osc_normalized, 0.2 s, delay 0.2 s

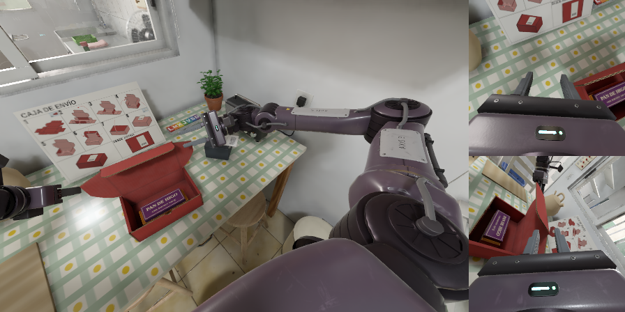R 558 -152 237, 31 93 -19, 61 -4 79, 31. L 620 209 164, 60 -27 -76, -41 -91 0, 57. Base. Camera 123 -46 592, 58 -39 -72, -56 -83 0

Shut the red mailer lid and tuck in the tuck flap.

[0.025, -0.140, -0.002, 0.015, 0.333, -0.266, -0.07, 0.000, 0.000, 0.000, 0.000, 0.000, 0.000, -0.03, 0.000, 0.000, 0.000]
